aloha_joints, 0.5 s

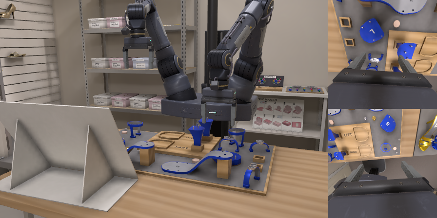R joints -2 7 12 101 -21 78 20, 392 -211 1108, 0 0 -100, 0 -100 0, 110. L joints -9 38 -2 96 -24 51 22, 491 163 920, 0 -1 -100, -3 -100 1, 95. Torso joints 530. Base. Camera 1524 409 1199, -89 -40 -22, -40 91 -2
[-0.152, 0.671, -0.033, 1.675, -0.419, 0.884, 0.379, 0.86, -0.042, 0.128, 0.208, 1.758, -0.373, 1.363, 0.347, 1.00, 0.530, 0.000, 0.000, 0.000]

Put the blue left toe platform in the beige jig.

[0.062, 0.818, 0.142, 1.490, -0.571, 0.935, -0.323, 0.86, -0.042, 0.128, 0.207, 1.759, -0.373, 1.362, 0.348, 1.00, 0.530, 0.000, 0.000, 0.000]
